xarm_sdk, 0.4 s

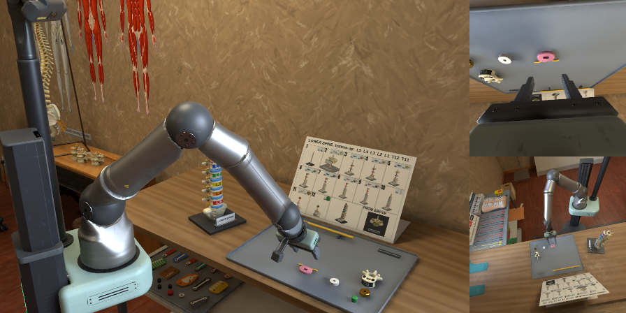R 551 -229 72, 57 23 -79, -38 93 0, 56. Base. Camera -198 -1058 754, 49 81 -33, 85 -52 -1
arm.set_servo_cartesian([551.3, -228.8, 72.0, 179.9, 37.9, -157.8])
arm.set_gripper_position(436)
base.move(0.0, 0.0, 0.0)

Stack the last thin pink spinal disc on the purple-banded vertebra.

arm.set_servo_cartesian([551.5, -228.4, 25.5, 179.9, 37.9, -157.5])
base.move(0.1, -0.2, 0.0)
